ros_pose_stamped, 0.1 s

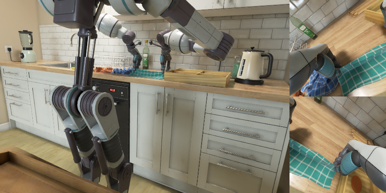R 644 -82 961, -19 0 -98, 98 -1 -19, 0, tips 22 42 154, 32 61 154, 6 61 155. L 648 162 960, -18 1 -98, -98 0 18, 0, tips 18 -45 154, 29 -60 154, 6 -61 155. Base. Camera -654 -606 1128, 86 45 -25, 47 -88 3
right_pose: {position: {x: 0.6441, y: -0.0824, z: 0.9608}, orientation: {x: -0.707, y: -0.701, z: 0.069, w: 0.065}}
right_gripper: {position: 0.0000}
right_thumb: {thumb_x: 0.0219, thumb_y: 0.0422, thumb_z: 0.1541}
right_index: {index_x: 0.0316, index_y: 0.0607, index_z: 0.1544}
right_middle: {middle_x: 0.0059, middle_y: 0.0613, middle_z: 0.1546}
left_pose: {position: {x: 0.6477, y: 0.1622, z: 0.9596}, orientation: {x: 0.704, y: -0.705, z: -0.066, w: 0.060}}
left_gripper: {position: 0.0000}
left_thumb: {thumb_x: 0.0181, thumb_y: -0.0451, thumb_z: 0.1538}
left_index: {index_x: 0.0286, index_y: -0.0603, index_z: 0.1540}
left_middle: {middle_x: 0.0063, middle_y: -0.0614, middle_z: 0.1547}
base: {forward: 0.0000, left: 0.0000, turn_left: 0.000}

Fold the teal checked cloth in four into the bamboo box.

right_pose: {position: {x: 0.6734, y: -0.0849, z: 0.9553}, orientation: {x: -0.705, y: -0.699, z: 0.085, w: 0.080}}
right_thumb: {thumb_x: 0.0251, thumb_y: 0.0743, thumb_z: 0.1414}
right_index: {index_x: 0.0281, index_y: 0.0416, index_z: 0.1456}
right_middle: {middle_x: 0.0068, middle_y: 0.0512, middle_z: 0.1490}
left_pose: {position: {x: 0.6761, y: 0.1640, z: 0.9547}, orientation: {x: 0.702, y: -0.703, z: -0.082, w: 0.076}}
left_thumb: {thumb_x: 0.0246, thumb_y: -0.0762, thumb_z: 0.1415}
left_index: {index_x: 0.0287, index_y: -0.0424, index_z: 0.1460}
left_middle: {middle_x: 0.0069, middle_y: -0.0512, middle_z: 0.1491}
base: {forward: 0.0000, left: 0.0001, turn_left: 0.000}
